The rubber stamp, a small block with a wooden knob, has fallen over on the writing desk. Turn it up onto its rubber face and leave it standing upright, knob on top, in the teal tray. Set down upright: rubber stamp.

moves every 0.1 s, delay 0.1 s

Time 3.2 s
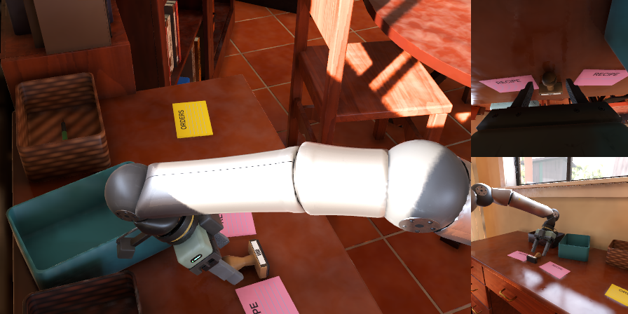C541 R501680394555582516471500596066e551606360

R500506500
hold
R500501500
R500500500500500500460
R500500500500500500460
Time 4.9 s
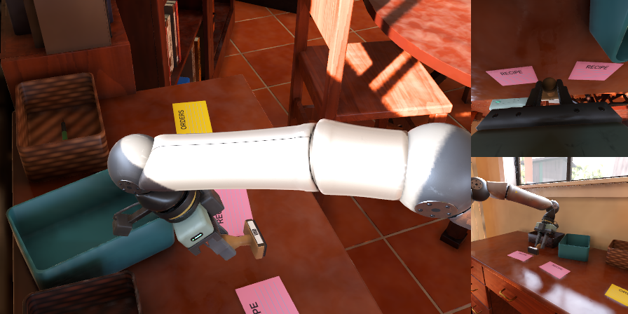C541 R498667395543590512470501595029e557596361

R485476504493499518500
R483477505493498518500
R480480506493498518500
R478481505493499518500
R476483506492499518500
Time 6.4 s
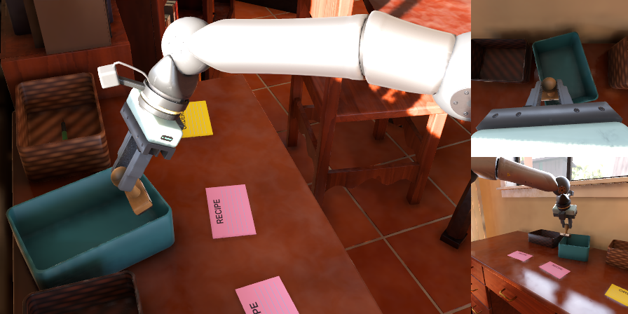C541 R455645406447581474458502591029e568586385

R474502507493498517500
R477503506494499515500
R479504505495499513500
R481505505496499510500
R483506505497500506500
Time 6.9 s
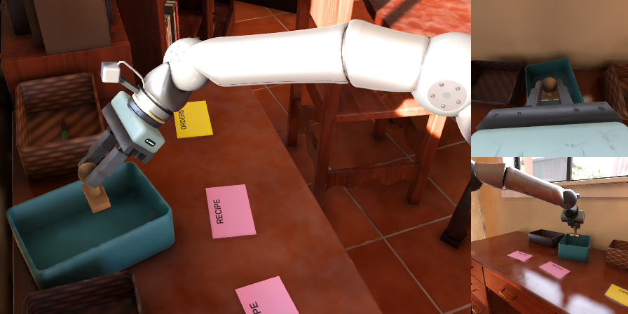C541 R443647410429561465456500590029e566593395

R490505503498500503500
hold
hold
R500500499
hold
hold
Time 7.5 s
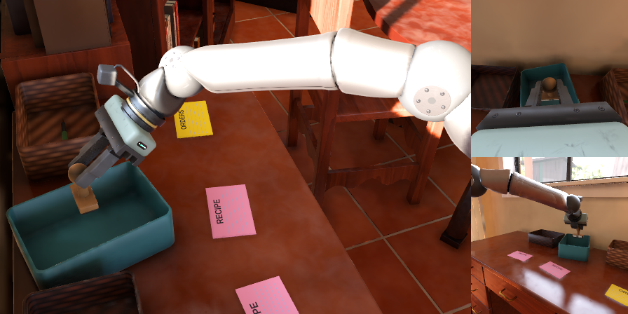C541 R440648410428559464456500590029e564595397

R500509500
R499520500
R499529500499501500500
R500532500
R500530501e495509503
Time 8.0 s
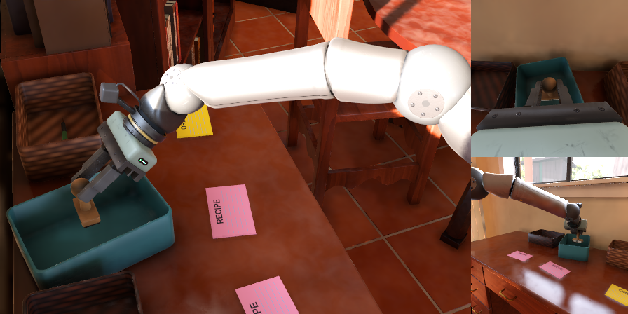C541 R440659410427558464456501590029e563599399

R500527501
R500522500
R500516501
R500511500
R500507499
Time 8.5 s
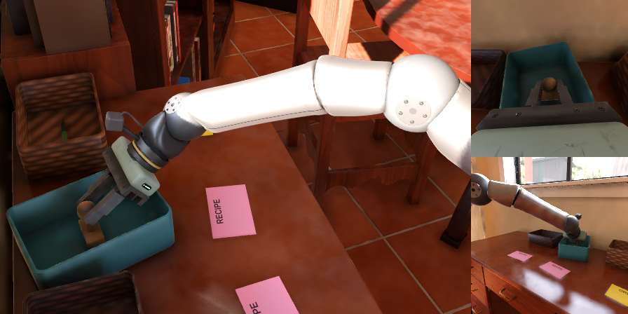C541 R440670411427558464456501590029e561603400

hold
R501502500500500500500
hold
R500502500
R500502500500500500537
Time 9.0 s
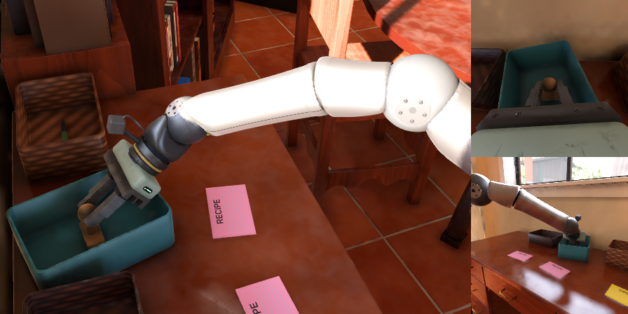C541 R440670410427558464456501590029e561603401

hold
hold
hold
R500498500
R503493502
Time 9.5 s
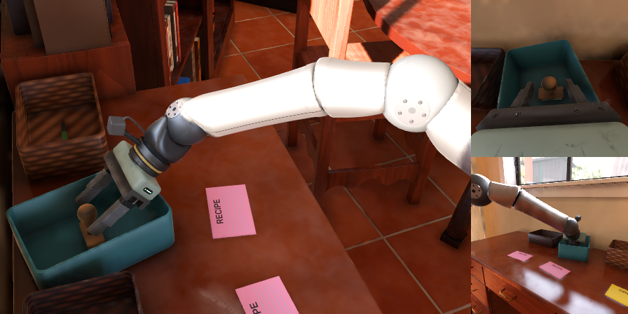C541 R440671411427558464457501590066e561603401

R507486503
R510479505
R511474506
R512467507
R513462506
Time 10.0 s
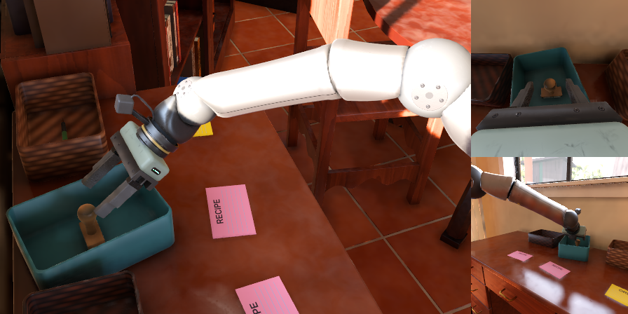C541 R445658413427557464457501590066e567594400

R511462505
R509465504
R507469504
R505474503
R502485501
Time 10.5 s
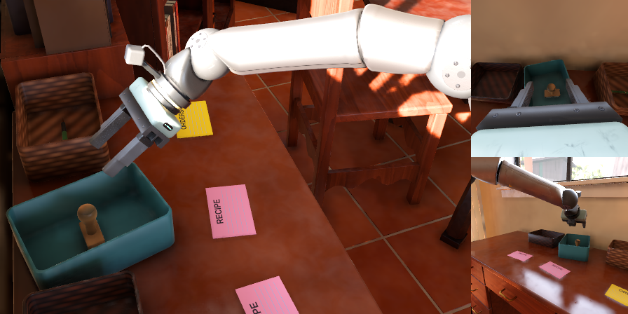C541 R450640416427558464457501590066e573587398

hold
R500500500
hold
hold
hold
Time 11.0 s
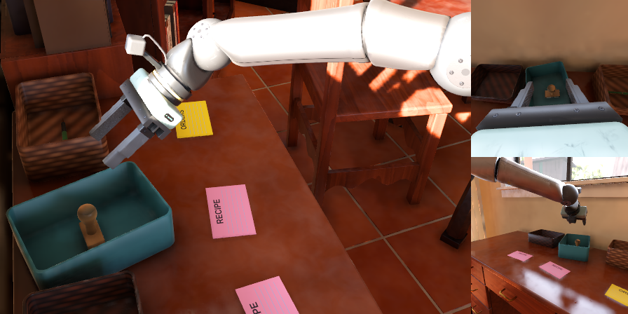C541 R450639416427558464457501590066e573586398

hold
hold
hold
hold
hold
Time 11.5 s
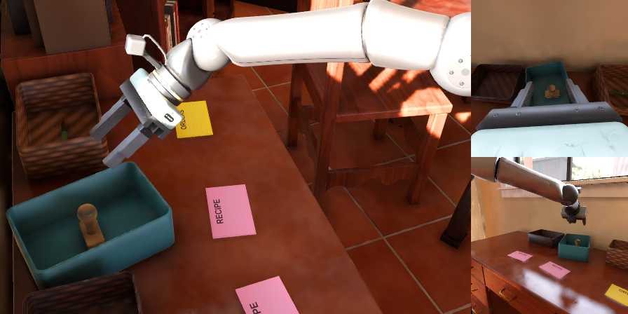C541 R450639416427558464457501590066e573586398

done
